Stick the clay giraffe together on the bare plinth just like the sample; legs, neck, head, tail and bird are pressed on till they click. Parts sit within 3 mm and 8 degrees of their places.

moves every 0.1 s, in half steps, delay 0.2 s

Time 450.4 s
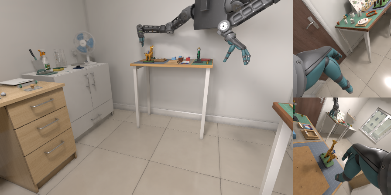C520 R488518726501599486514486402035t515512624i515581625m506543574r490540566e567477739 L633541497492600499427495569096t515512623i521394624m504394625r487393622e684441484

hold
hold
hold
hold
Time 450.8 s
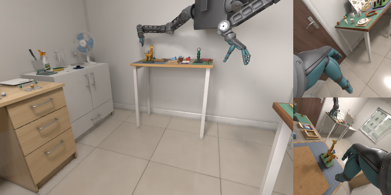C520 R488519726501599486514486402035t515512624i515581625m506543574r490540566e567477739 L633541497492600499427495569096t515512623i521394624m504394625r487393622e684441484

done
